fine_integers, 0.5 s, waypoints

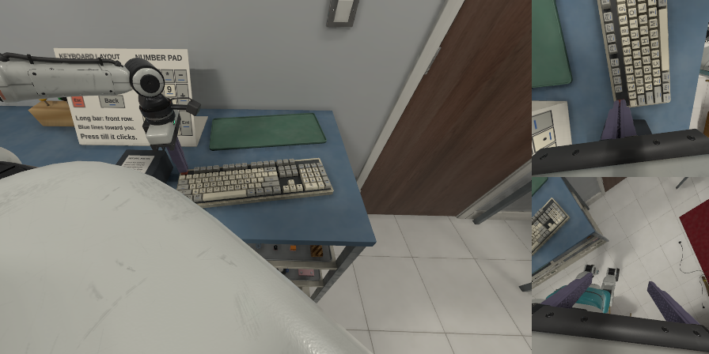R 313 -202 1265, 0 0 -100, 0 -100 0, 128. L 289 518 895, 0 1 -100, -66 -75 -1, 3. Base. Head 41 49. Camera 128 50 1337, 50 44 -75, 66 -75 0
31298,-20175,126519,-31400,-6,-27,12800,28940,51815,89488,-29347,11046,-10,273,0,0,0,7197,8494

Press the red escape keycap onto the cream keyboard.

31382,-19981,126530,-31409,8,-11,12800,28940,51815,92488,-29367,11232,-69,4272,32,-5,-4,7165,8470
